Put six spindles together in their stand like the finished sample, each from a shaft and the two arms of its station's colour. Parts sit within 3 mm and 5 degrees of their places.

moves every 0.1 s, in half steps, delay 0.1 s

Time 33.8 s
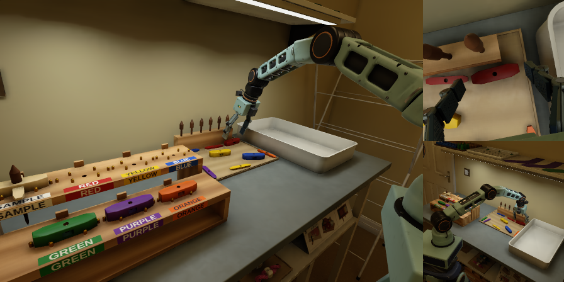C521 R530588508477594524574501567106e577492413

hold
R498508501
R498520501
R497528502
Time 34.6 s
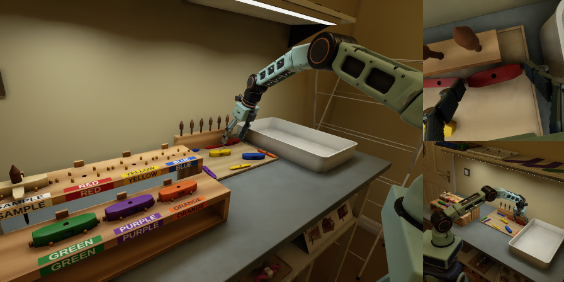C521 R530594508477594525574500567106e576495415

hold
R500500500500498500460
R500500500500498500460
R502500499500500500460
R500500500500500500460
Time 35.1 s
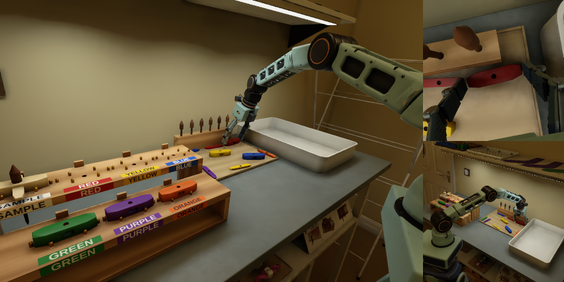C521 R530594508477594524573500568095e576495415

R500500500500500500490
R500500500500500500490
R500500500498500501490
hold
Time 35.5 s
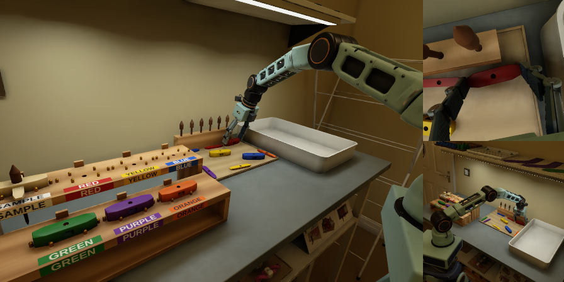C521 R530594508477594524573500568093e576495415

hold
hold
hold
R498476497
R491450487
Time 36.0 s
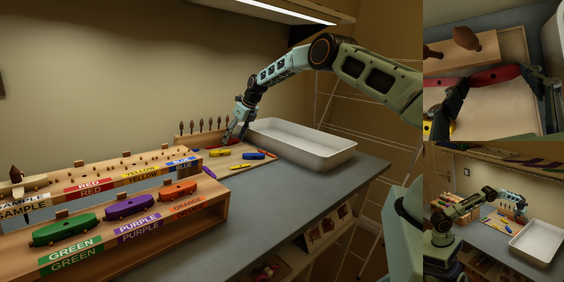C521 R530594508476594524573501568093e576496415

R473432460
R455432431502502499500
R441438412
R436448401
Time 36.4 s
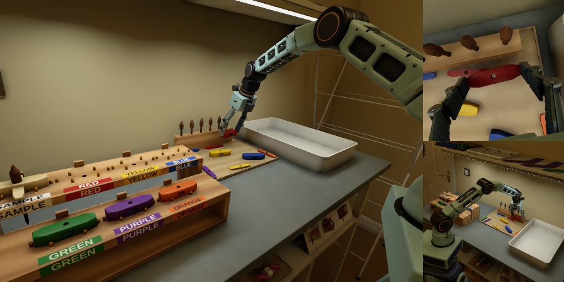C521 R523580498476594525574500567093e574482408

R433458398497502500500
R433464398
R429466396
R429470396
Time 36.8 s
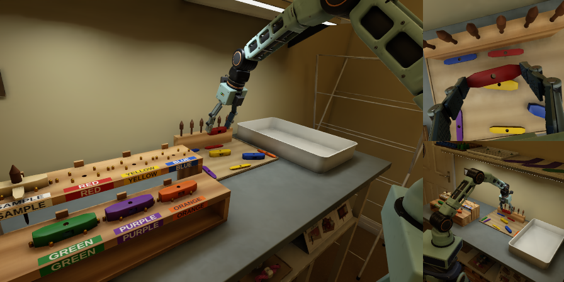C521 R508571475477594525575501566093e568467393

R429472396499502498500
R428472394
R428472394500502500500
R432472396
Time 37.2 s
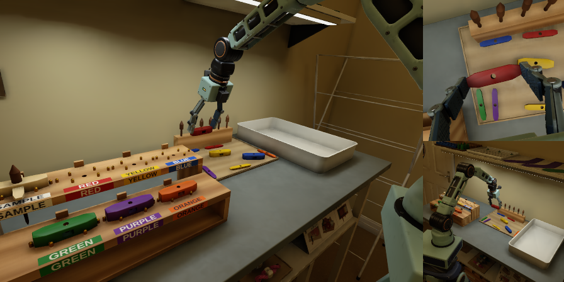C521 R495565455478594525575500566093e562458378

R433472398
R431472397
R431472397497502500500
R429472396
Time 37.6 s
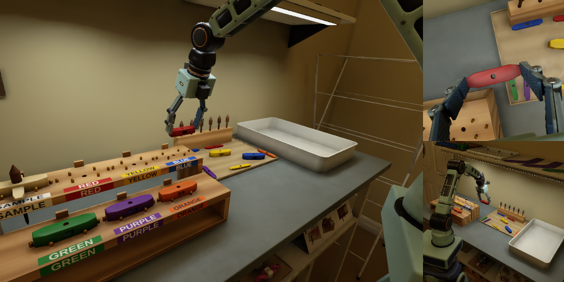C521 R478558429478594526576500565093e557454364

R431472397500502500500
R429472396
R428472394
R428476394
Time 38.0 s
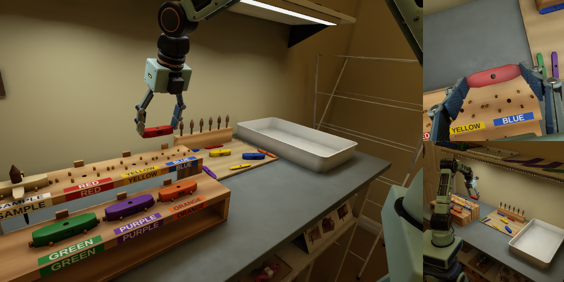C521 R462552406479594526577500564093e552454353

R429480396500502500500
R427482392
R430492393
R432504399
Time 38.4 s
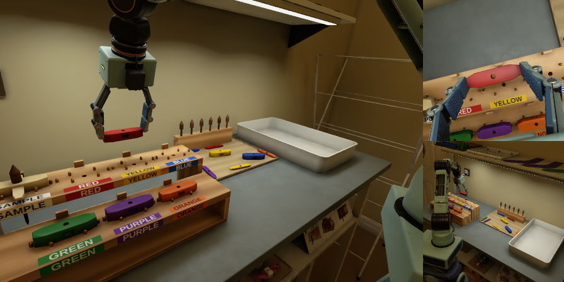C521 R447548383480594527578499563093e544458343

R438524411498502501500
R451542429
R471548457
R488540484
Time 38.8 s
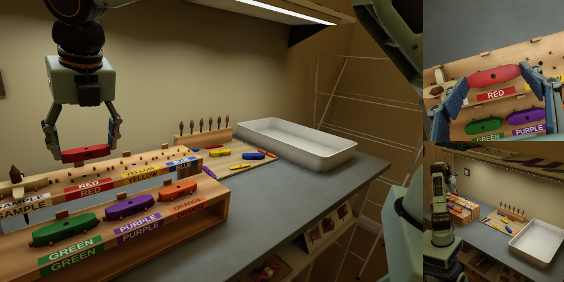C521 R435554365480594526578499562093e535467335

R498520497
R500506500
hold
hold
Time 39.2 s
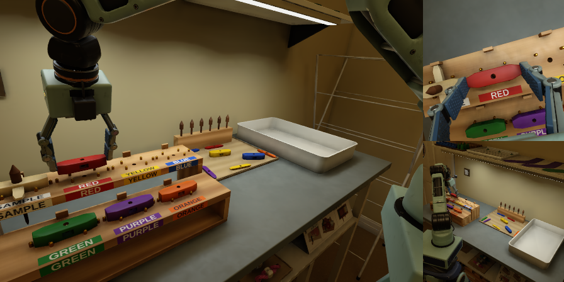C521 R434558364479594526578500562093e533469334

R500510500
R498518501
R498524501
R500522500
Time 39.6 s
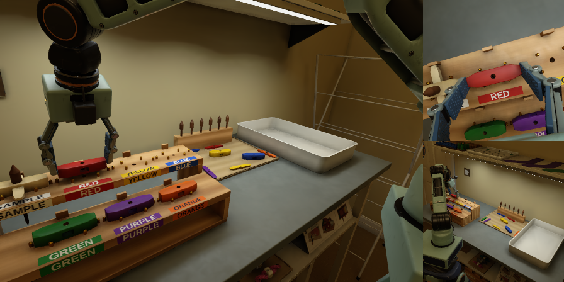C521 R434561364479594526578500562093e533470334

hold
R500502500
hold
hold
R500500500500500500510
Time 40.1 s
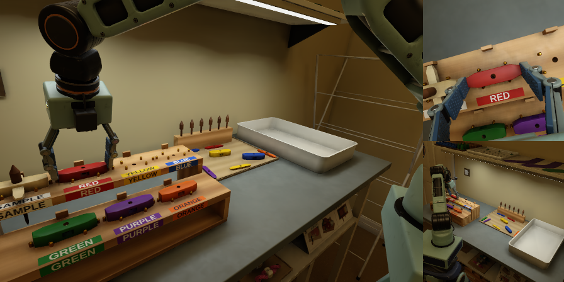C521 R434563364479594526578500562093e532471334

R500500500500500500507
hold
hold
R501490502
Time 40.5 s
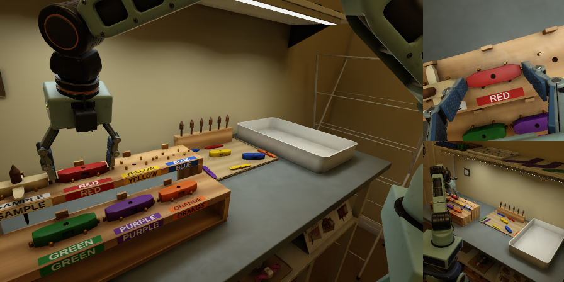C521 R434563364480594526578500562100e532471334

R505468506
R518454524499492498460
R538456552496482498460
R556470578495476496460
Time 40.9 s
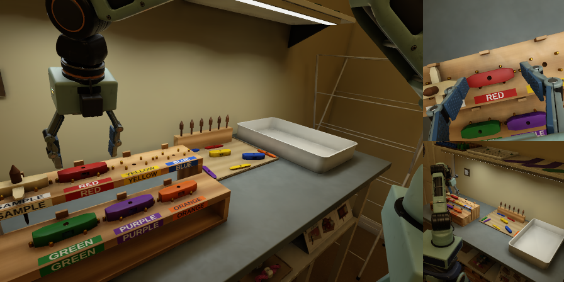C521 R436556368479595525575500566089e534468335

R568482594494470495460
R572496596494468492469
R573504600494470492500
R573508600495470494500
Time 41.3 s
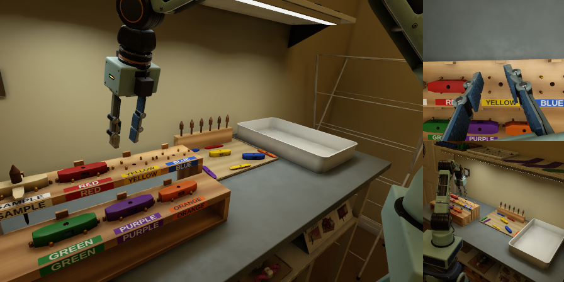C521 R451553388478596516559500581038e545458349

R572510599497468492500
R570512597497468492500
R573516600496468491500
R574516599497468490500
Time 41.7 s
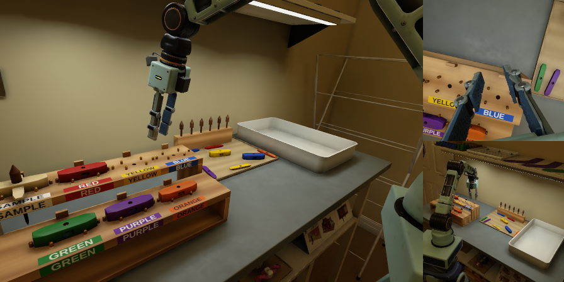C521 R467555410480598508538501592038e553456363

R572516599499468491500
R573516600499468491500
R572516599499470491500
R573518600500470490500
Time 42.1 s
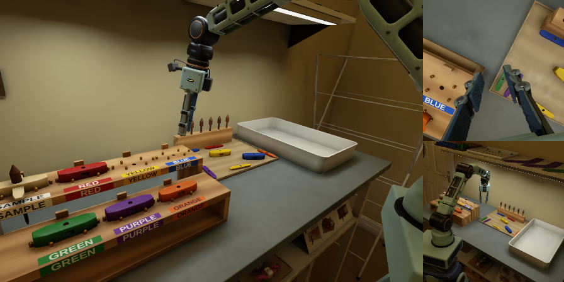C521 R483559432485599501515501599038e558460377

R572522599501468492500
R570528597501468492500
R570534597501468492500
R567546592501468492500
